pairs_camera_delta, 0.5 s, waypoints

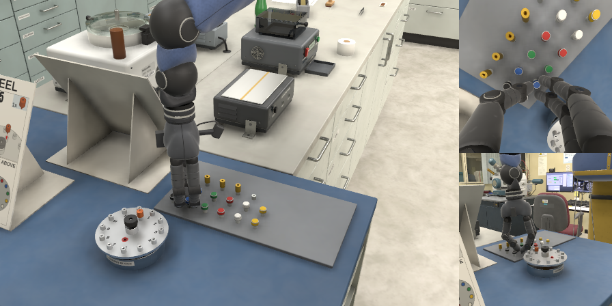R -92 90 1000, 2 89 46, 18 45 -87, 4, tips 0 -14 176, 15 15 179, -15 9 177. Base. Camera 659, 0 -84 -55

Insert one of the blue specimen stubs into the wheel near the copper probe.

position x=-19 y=-40 z=-37 rotation rx=-0.1 ry=+8.7 rz=+5.8 grip=-4 thumb thumb_x=+0 thumb_y=+4 thumb_z=-2 index index_x=+0 index_y=-4 index_z=-2 middle middle_x=+0 middle_y=+0 middle_z=+0 | base forward=+0 left=+0 turn_left=+0.0
